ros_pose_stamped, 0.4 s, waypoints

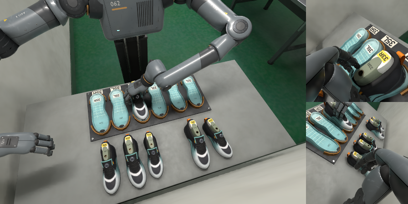R 514 -465 233, -1 -14 -99, 9 99 -14, 73, tips 17 2 123, 28 91 125, 6 91 125, -17 91 121. L 318 -63 92, 1 1 -100, 5 100 1, 65, tips 17 -6 123, 27 -87 125, 6 -87 124, -16 -86 121. Base. Camera 755 -109 796, -47 15 -87, 29 96 1
right_pose: {position: {x: 0.5137, y: -0.4647, z: 0.2334}, orientation: {x: -0.044, y: -0.997, z: 0.071, w: 0.003}}
right_gripper: {position: 0.0729}
right_thumb: {thumb_x: 0.0171, thumb_y: 0.0017, thumb_z: 0.1235}
right_index: {index_x: 0.0276, index_y: 0.0911, index_z: 0.1248}
right_middle: {middle_x: 0.0056, middle_y: 0.0911, middle_z: 0.1247}
right_ring: {ring_x: -0.0166, ring_y: 0.0912, ring_z: 0.1210}
left_pose: {position: {x: 0.3177, y: -0.0634, z: 0.0917}, orientation: {x: 0.023, y: 1.000, z: 0.005, w: 0.005}}
left_gripper: {position: 0.0646}
left_thumb: {thumb_x: 0.0168, thumb_y: -0.0059, thumb_z: 0.1235}
left_index: {index_x: 0.0272, index_y: -0.0867, index_z: 0.1247}
left_middle: {middle_x: 0.0056, middle_y: -0.0871, middle_z: 0.1244}
left_ring: {ring_x: -0.0161, ring_y: -0.0863, ring_z: 0.1211}
base: {forward: 0.0000, left: 0.0000, turn_left: 0.000}

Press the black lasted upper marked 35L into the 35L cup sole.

right_pose: {position: {x: 0.5135, y: -0.4647, z: 0.2336}, orientation: {x: -0.044, y: -0.997, z: 0.071, w: 0.003}}
right_gripper: {position: 0.0727}
right_thumb: {thumb_x: 0.0170, thumb_y: 0.0020, thumb_z: 0.1235}
right_index: {index_x: 0.0276, index_y: 0.0915, index_z: 0.1248}
right_middle: {middle_x: 0.0056, middle_y: 0.0904, middle_z: 0.1247}
right_ring: {ring_x: -0.0169, ring_y: 0.0914, ring_z: 0.1211}
left_pose: {position: {x: 0.3562, y: -0.0317, z: 0.1591}, orientation: {x: 0.022, y: 1.000, z: 0.006, w: 0.010}}
left_gripper: {position: 0.0667}
left_thumb: {thumb_x: 0.0167, thumb_y: -0.0045, thumb_z: 0.1235}
left_index: {index_x: 0.0272, index_y: -0.0876, index_z: 0.1247}
left_middle: {middle_x: 0.0056, middle_y: -0.0880, middle_z: 0.1244}
left_ring: {ring_x: -0.0162, ring_y: -0.0889, ring_z: 0.1212}
